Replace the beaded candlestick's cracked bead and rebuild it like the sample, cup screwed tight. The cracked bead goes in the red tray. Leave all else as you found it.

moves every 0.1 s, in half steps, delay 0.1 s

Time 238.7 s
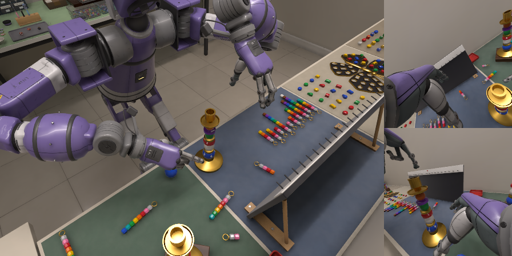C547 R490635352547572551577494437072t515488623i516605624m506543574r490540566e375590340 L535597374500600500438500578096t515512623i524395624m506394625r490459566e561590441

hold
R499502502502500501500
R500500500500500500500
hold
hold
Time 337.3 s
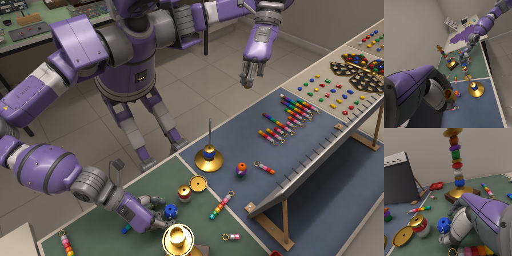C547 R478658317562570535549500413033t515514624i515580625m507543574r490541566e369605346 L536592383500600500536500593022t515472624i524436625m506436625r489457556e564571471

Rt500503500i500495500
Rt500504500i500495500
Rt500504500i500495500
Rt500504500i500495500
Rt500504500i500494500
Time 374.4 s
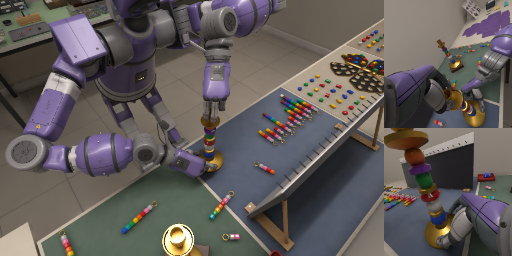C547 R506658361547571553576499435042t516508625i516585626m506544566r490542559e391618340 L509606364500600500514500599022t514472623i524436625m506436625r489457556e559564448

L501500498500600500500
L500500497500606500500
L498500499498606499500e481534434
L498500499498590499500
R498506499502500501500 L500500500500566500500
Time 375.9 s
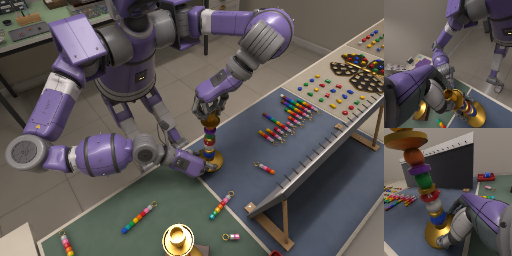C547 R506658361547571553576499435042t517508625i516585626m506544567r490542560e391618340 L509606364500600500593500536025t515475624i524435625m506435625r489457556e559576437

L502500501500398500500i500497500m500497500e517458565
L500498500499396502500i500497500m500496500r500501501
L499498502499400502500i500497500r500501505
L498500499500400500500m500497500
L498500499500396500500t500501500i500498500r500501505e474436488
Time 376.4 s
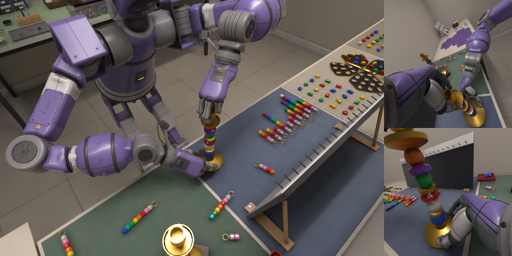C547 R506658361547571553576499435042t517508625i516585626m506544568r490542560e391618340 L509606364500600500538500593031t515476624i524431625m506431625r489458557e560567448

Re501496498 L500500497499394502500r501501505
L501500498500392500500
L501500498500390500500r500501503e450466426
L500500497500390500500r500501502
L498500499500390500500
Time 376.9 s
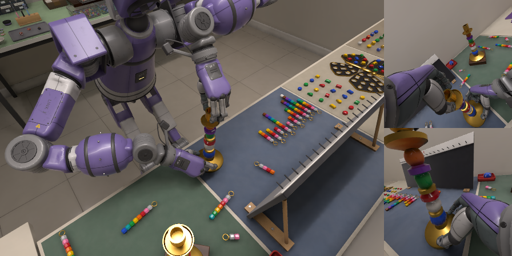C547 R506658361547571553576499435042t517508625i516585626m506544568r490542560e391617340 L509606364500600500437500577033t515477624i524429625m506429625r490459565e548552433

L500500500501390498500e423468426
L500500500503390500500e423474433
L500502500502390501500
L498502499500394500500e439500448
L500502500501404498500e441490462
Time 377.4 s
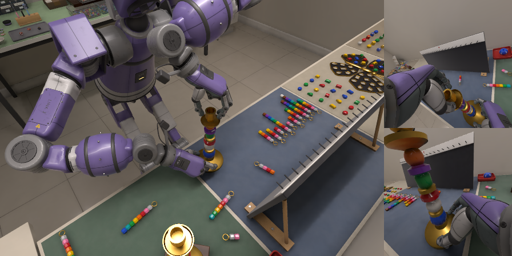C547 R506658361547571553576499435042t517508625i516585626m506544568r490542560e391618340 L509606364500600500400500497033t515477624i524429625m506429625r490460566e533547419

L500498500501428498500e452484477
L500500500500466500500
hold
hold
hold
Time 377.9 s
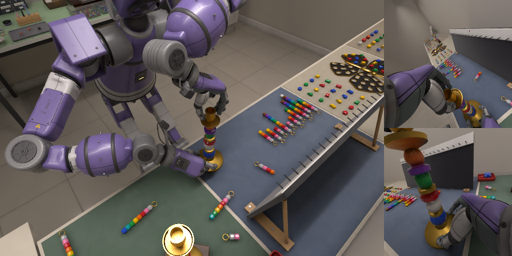C547 R506658361547571553576499435042t517508625i516585626m506544568r490542560e391617340 L509606364500600500414500448033t515477624i524429625m506429625r490460566e524545414

L498500499500504500500t500496500i500504500m500505500
L500500500500508500500
L501500498500510500500
L501500498500510500500t500497500i500504500m500505500
L500500500500510500500t500497500m500499500
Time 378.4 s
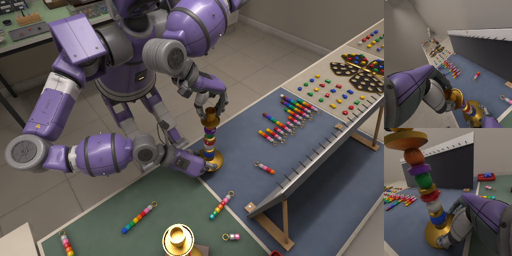C547 R506658361547571553576499435042t517508625i516585626m506544568r490542560e391617340 L509606364500600500412500453026t515474624i524433625m506433625r490460566e524545414

L500500500500514500500t500499500i500504500m500499500
L500500500500538500500t500498500i499500500m500502499e511488518
L500500500502568501500t501493498i499502499m500505498r500500498
L500500500502590501500t501492498r500500497
L501500498499602502500t500492498i500504499m500504499
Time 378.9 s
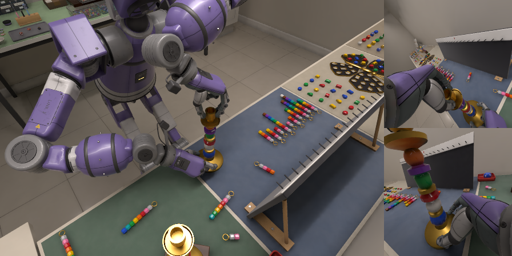C547 R506658361547570553576499435042t517508625i516585626m506544568r490542560e391618340 L509606364500600500402500481024t515473624i523434625m506434625r490460566e527543418

L501500498499608502500t500491498m500505499r500500497e577526557
L500500500500608500500i500504499r500500497
L500500500500608500500t500490497i499504499m500506498e585560563
L500500500500606500500r500500497
L501500498500606500500i499504499
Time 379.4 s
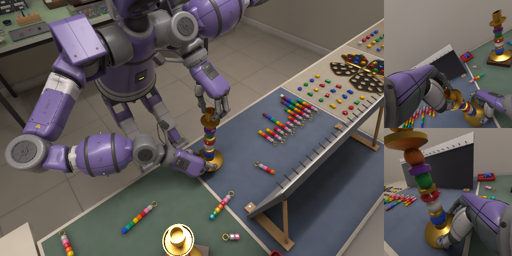C547 R506658361547571553576499434042t517508625i516585626m506544568r490542560e391618340 L509606364500600500430500571022t515472624i524435625m506434625r490460561e547551433

L501500498500608500500r500499497
Rt499502500 L501500498499606502500e539552551
Rm500499501r500499501 L501500498499606502500
L501500498500606500500t500489498m500505499r500499499
L500500497502604501500
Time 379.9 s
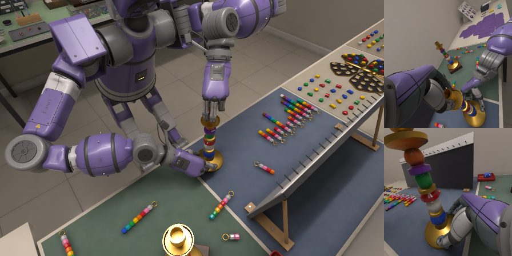C547 R506658361547571553575499434041t517508625i516585626m506544568r490541561e391618340 L509606364501600500529500596022t515472624i523435625m506435625r490459557e561569447

L500500497502604501500
L500500497502608501500t499489497r500499499
L498500499502602501500e477530433
L498500499502590501500
L498500499500560500500
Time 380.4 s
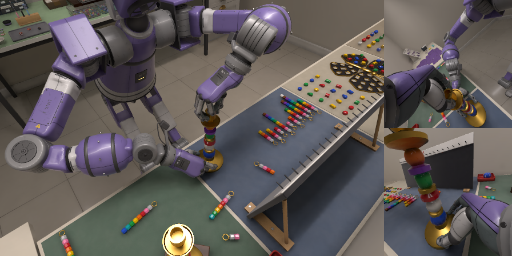C547 R506658361547571553575499434041t517508625i516585626m506543569r490541561e391618339 L510606364500600499594500534022t516472624i523435625m506435625r490457556e557579434

Lt497489497
L497500500503506500500
hold
hold
L497500500503494500500t498491497i500504499m500504498
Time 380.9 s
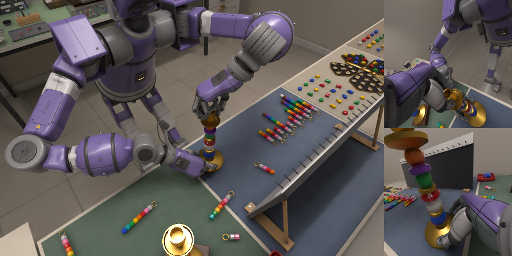C547 R506658361547571553575499434041t517508625i516585626m506543569r490541561e391618339 L510606364499600499599501516022t515472624i523435625m506435626r490457556e556580431

L497500500501484498500t499496499i500502499m500502499
L497500500501456498500t501500500i500499500m500499500e517484537
L499500502503426500500t501501500
L499500502502404501500t501501500i500497500m500498500
L500500500500396500500t501502500i500497500m500498500
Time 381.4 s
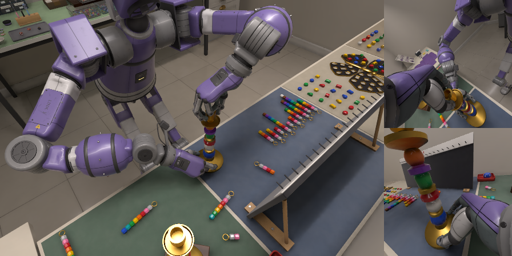C547 R506658361547571553575499434041t517508625i516585626m506543569r490541561e391618339 L510606364500600500589500546025t515474624i524434625m506434626r490457556e559577438

L500500500500394500500t500503500i500496500m500496500e506446549
L497500500499396502500i500498500m500496500r500500501
L497500500499394502500i500499500r500501505
L498500499499394502500i500499500r500503506
L500498497500392500500r500502507e462440457
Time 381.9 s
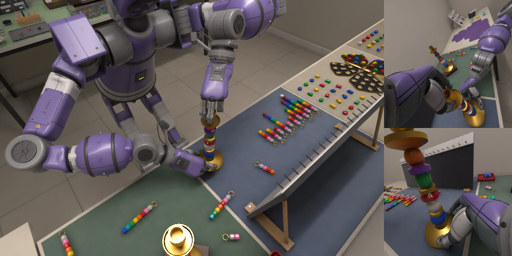C547 R506658361547571553576499434041t517508625i516585626m506543569r490541561e391617340 L509606365500600500505500600032t515477624i524430625m506429626r490458559e558562446

L500498497500390500500r500501505
L501500498500392500500r500500504e439446431
L501500498500388500500
Ri499498500 L501500498500390500500e427464424
L500500500501390498500
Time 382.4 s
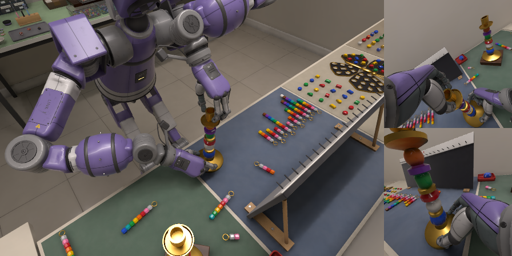C547 R506658361547571553576499435041t517508625i516585626m506543569r490541561e391618340 L509606364500600499419500558033t515477624i524429625m506429626r490460566e543549429

L500500500503390500500e428486432
L498502499502392501500
L498502499502398501500e437492454
L500502500501408498500
L500498500501438498500e467498478
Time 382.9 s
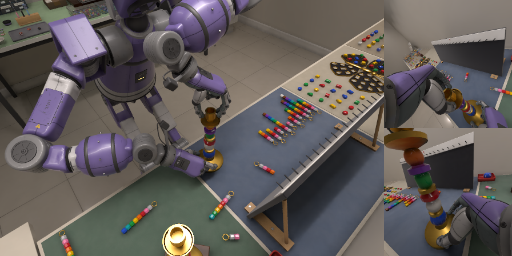C547 R506658361547571553576499435041t517508625i516585626m506543569r490541561e391618339 L509606364500600500406500465033t515477624i524429625m506429626r490460566e527547414

hold
Ri499497500
hold
Lt500499500m500502499
L500500500500504500500t500495500i500503500m500506499
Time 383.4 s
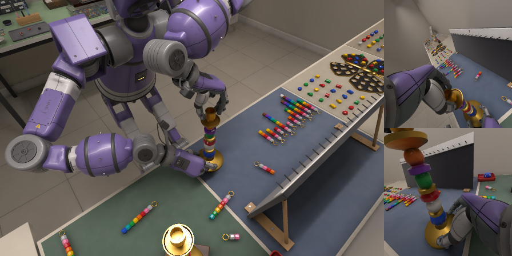C547 R506658361547571553576499435041t517508625i516585626m506543569r490541561e391618340 L509606365500600500414500449033t515477624i524429625m506429625r490460566e525547413

L500500500500506500500m500505500
L501500498500508500500i500503500m500504500
L501500498500510500500t500496500i500503500m500504500
L500500500500510500500t500501500i500503500m499500500
L500502500500512500500i500503500m500499500
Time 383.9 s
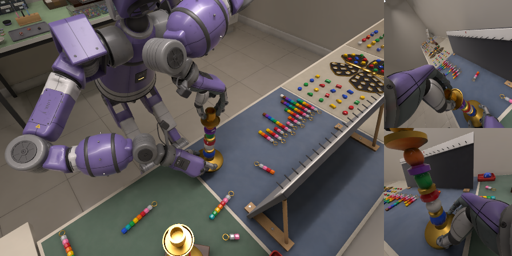C547 R506658361547571553576499435041t517508625i516585626m506543569r490541561e391618340 L509606365500600500411500454024t515473625i524433625m506434625r490460566e525547414

L501502498500534500500t500498499i500499500m500501499
L501500498499562502500t500492499i499501500m500504499r500500499
L500500500499588502500t500490498i499502499m500505499r500500497e541488542
L500500500500600500500t500490498i499503499m500506499
L500500500500606500500t500489497i500504499m500506498r500500497
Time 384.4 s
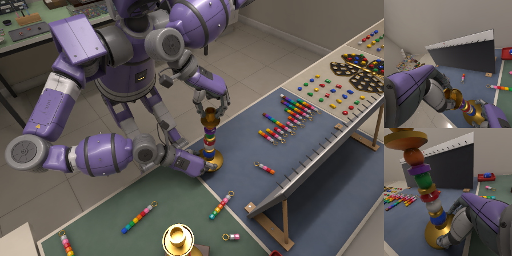C547 R506658361547571553576499435041t517508625i516585626m506543569r490541561e391618340 L509606364500600500401500515022t516472624i523434625m506434625r490460563e534545422

L500500500500608500500r500500497e578530562
L500500500500610500500
L501500498499608502500r500500497
L500500500499608502500r500499497
L500500500500608500500
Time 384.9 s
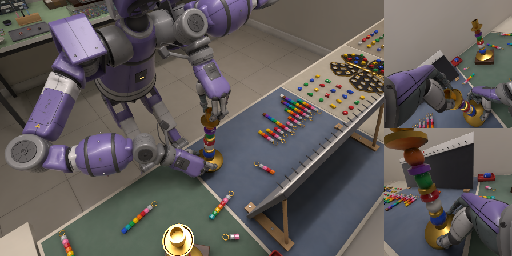C547 R506658361547571553576499434041t517508625i516584626m506543569r490541561e391617340 L509606365500600500458500591022t515471624i524435625m506435625r490459559e554556440

L501500498500608500500
L501500498500608500500r500499498
L498500499500604500500e519548514
L500500497500604500500
L501500498500604500500r500499499
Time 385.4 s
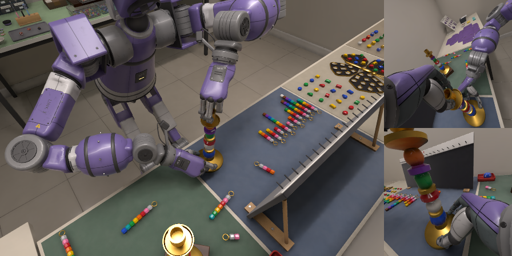C547 R506658361547571553576499434041t517508625i516584626m506543569r490541561e391618340 L509606365500600500552500585022t516472624i524435625m506435625r490458556e561571447

L501500498500606500500
L498500499500604500500e480532436
L498500499500594500500
Ri500498500 L498500499500568500500
L497500500501532498500
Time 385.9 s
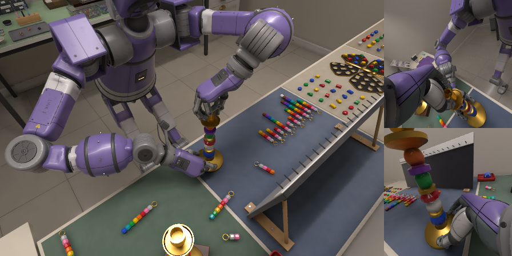C547 R506658361547571553576499434041t517508625i516584626m506543569r490541561e391618340 L510606364499600499598501520022t516472624i524435625m506435625r490457556e557579432

hold
hold
Rt498502500m500500501 Lt498489497i499502499
Ri499499500r500500501 L500500500501496498500t499495499i500501500m500503499
L500500500501484498500t500501500i501500500m500499500
L500500500501454498500i500499500e517484535
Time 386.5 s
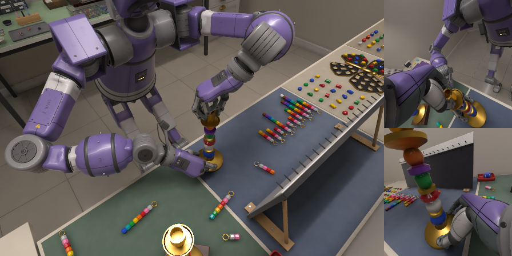C547 R506658361547571553575499434041t517508625i516584626m506543570r490541562e391617340 L510606364499600500598501519023t516472624i524434625m506435625r490457556e556579432

L500500500501426498500t500501500i500498500m500498500
Ri499498500 L500500503501406498500t501502500i500497500m500497500
L500500503500396500500t501503500i500497500m500496500
Rr500500499 L500500500500394500500i500498500e504446548
Rm500500499 L498500499499400502500t499502500m500497500r500502504
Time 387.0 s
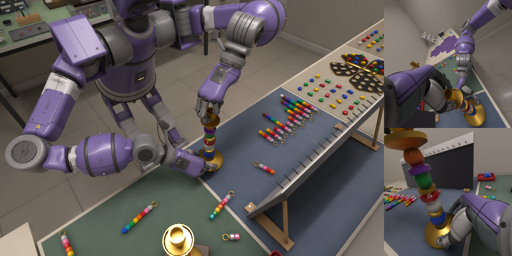C547 R506658361547571553576499434041t516508625i516584626m506543570r490541562e391618339 L510606365501600500550499587031t516476624i524431625m506431625r490457556e561570447

Rt499502500 L498500499499400502500i500499500r500503506
L500500500500396500500r500502508
L500500500500394500500i500499500e462440460
L500500497500392500500r500500504
L500500497500388500500
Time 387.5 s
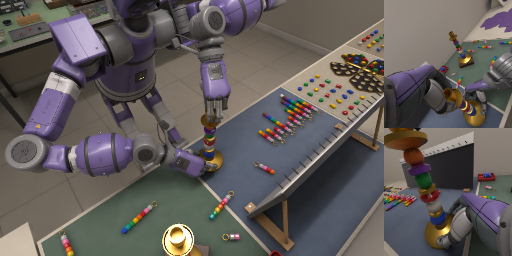C547 R506658361547571553576499435041t517508625i516584626m506543569r490541561e391617340 L509606365500600500459500591033t516477624i524430625m506429625r490460564e553555441

L501500498500390500500
L500500500500392500500r500500501
L500500500501390498500
L500500500503390500500e429488431
L498502499503390500500e434492441
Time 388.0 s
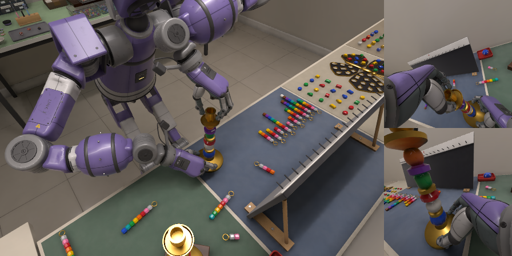C547 R506658361547571553576499435041t517508625i516584626m506543569r490541561e391618340 L510606365500600500401500515033t516477624i524429625m506429625r490460566e537548422

L498502499502394501500e437492451
L498502499500404500500e442486465
L500500500501438498500
L500498500501472498500
hold
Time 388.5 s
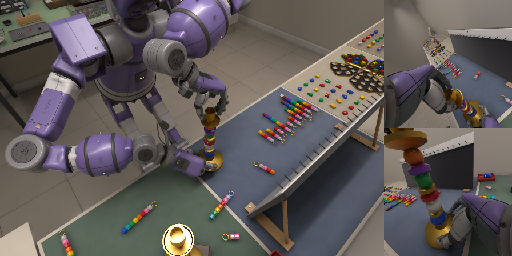C547 R506658361547571553576499435041t517508625i516584626m506543569r490541561e391618340 L509606365500600500414501448033t516477624i524429625m506429625r490460566e525547413

hold
L500502500499504502500t499499500m500501500
L500502500499508502500t499495500i500504500m500505500
L500500500500510500500
L501500498500510500500t500495500m500505500e498492506
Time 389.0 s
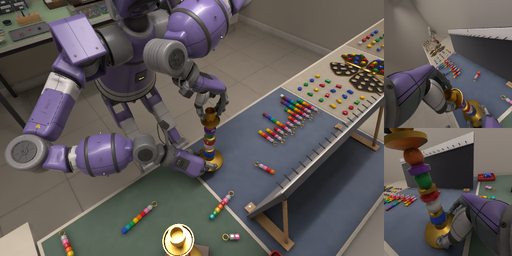C547 R506658361547571553576499435041t517508625i516584626m506543569r490541561e391618340 L509606365500600500412500452027t515474625i524432625m506433625r490460566e526547414

L501500498500510500500t501500500i500504500m500505500
L500500500500514500500t500501500m500505500
R498506499 L500500500500540500500i500504501m500500499
L500500500500568500500t500496499i499500500m500501499
L500500500500590500500t501491498i499502499m500503498r500500498
